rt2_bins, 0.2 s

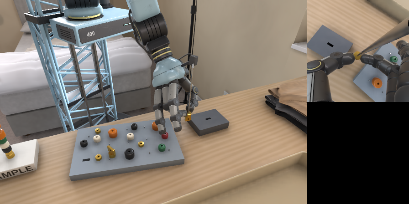R 666 -78 80, 59 -8 -80, 1 -99 10, 11, tips 0 -19 158, 30 95 176, 0 16 160, -30 95 176. Camera 929 -522 466, -56 61 -56, 75 66 -2

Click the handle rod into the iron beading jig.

0 142 158 125 128 128 131 255 128 128 128 128 128 128 128 128 128 128 128 128
